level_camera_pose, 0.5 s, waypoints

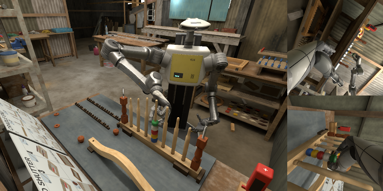R 67 463 573, -45 56 -70, 84 0 -54, 16, tips 15 28 134, 16 73 136, 7 47 72, -11 45 64. L 428 760 944, -61 -77 -19, 38 -50 77, 104, tips 9 10 133, 25 -112 135, 6 -113 135, -11 -113 131. Base. Camera 1395, 1 49 87, 100 -2 0
R517616393455556430584500446016t500500500i500500500m500500500r500500500 L607690486439423481538450577104t500500500i500500500m500500500r500500500 B500500500

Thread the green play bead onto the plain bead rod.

R516616393455556430584500446020t500497500i500503500r500499499 L607690486439423480538450577104
